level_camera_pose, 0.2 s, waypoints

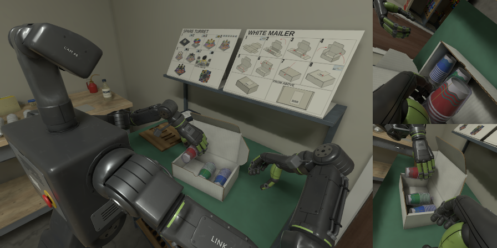R 232 455 444, -36 93 3, -32 -16 94, 43, tips 15 18 124, 21 76 125, 4 76 125, -12 76 122, -28 78 109. L 29 493 654, 15 94 30, -82 -6 57, 47, tips 15 -14 124, 21 -76 125, 4 -76 125, -13 -76 121, -27 -74 109. Base. Camera 1501, -1 48 88, 100 1 0
R558614361464593503468484594043t500500500i500500500m500500500r500500500l500500500 L507623414515594530418494557047t500500500i500500500m500500500r500500500l500500500 B500500500

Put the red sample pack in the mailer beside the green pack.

Rm500501500 L508634415514594530418494557032t500489499i501505499m500504499r500501500
